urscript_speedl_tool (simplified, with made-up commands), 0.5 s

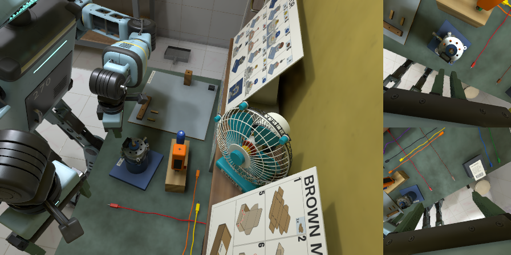R -192 520 153, 0 100 0, -45 0 -89, 110. L -168 712 488, 0 100 -2, 8 -2 -100, 15. Base. Camera 943, 7 81 59, 100 -9 0

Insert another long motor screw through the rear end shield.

right: speedl(in_tool([0.000, 0.000, 0.000, 0.00, 0.00, 0.00]), a=5)
right: rq_move(0)
left: speedl(in_tool([0.040, -0.214, 0.076, 0.01, 0.01, 0.84]), a=5)
left: rq_move(221)
set_base([0.000, 0.000, 0.000])
